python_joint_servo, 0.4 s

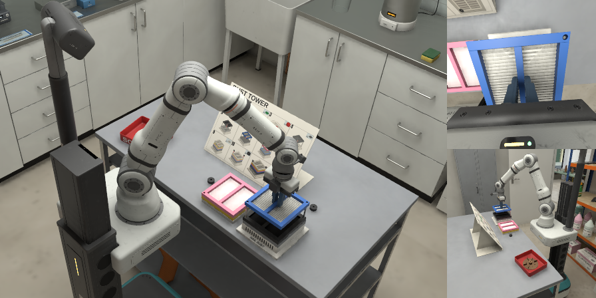R joints 49 20 113 0 48 -50, 363 -355 1001, 0 0 -100, 1 -100 0, 11. Torso joints 513. Base. Camera -716 -1026 2283, 58 50 -65, 68 -73 6
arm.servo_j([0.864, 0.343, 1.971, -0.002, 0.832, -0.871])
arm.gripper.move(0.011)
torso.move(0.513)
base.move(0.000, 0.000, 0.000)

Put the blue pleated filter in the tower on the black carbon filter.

arm.servo_j([0.863, 0.349, 1.976, -0.002, 0.819, -0.871])
arm.gripper.move(0.007)
